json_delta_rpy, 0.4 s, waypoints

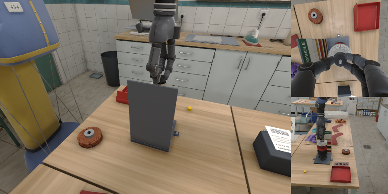R 898 -266 249, -1 -1 -100, 28 96 -1, 24, tips 0 -24 175, 15 24 177, -15 23 177. Camera 952 -726 460, -18 82 -54, 97 22 1

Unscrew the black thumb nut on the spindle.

{"arm": {"position": {"x": 2.3, "y": 0.8, "z": 1.2}, "rotation": {"roll": 0.3, "pitch": -0.1, "yaw": 47.7}, "grip": 0.07, "thumb": {"thumb_x": 0.0, "thumb_y": 31.1, "thumb_z": -16.0}, "index": {"index_x": 0.0, "index_y": -25.2, "index_z": -9.9}, "middle": {"middle_x": 0.0, "middle_y": -22.9, "middle_z": -9.0}}}
